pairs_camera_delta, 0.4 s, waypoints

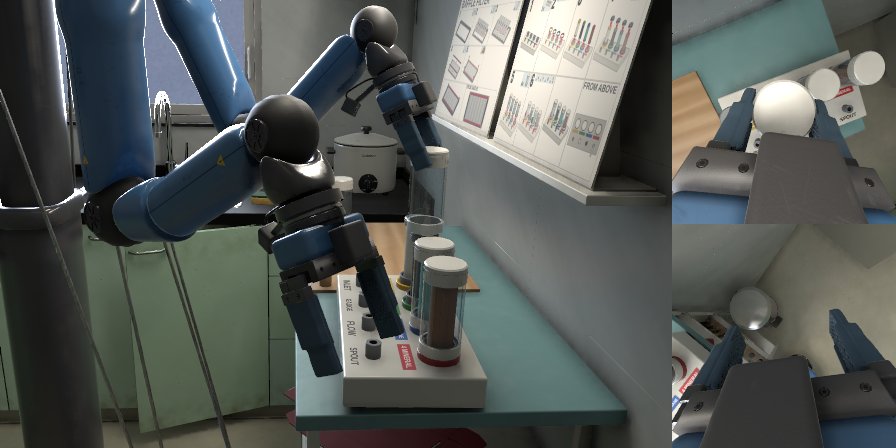R 23 118 604, 35 94 -3, -63 21 -75, 94. L 151 -106 982, 40 92 3, -48 24 -84, 60. Base. Camera 486, 2 -96 -28

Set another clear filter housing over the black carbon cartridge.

R: position x=+0 y=+0 z=+0 | L: position x=-1 y=+59 z=+17 grip=-6 | base forward=+0 left=+0 turn_left=+0.0
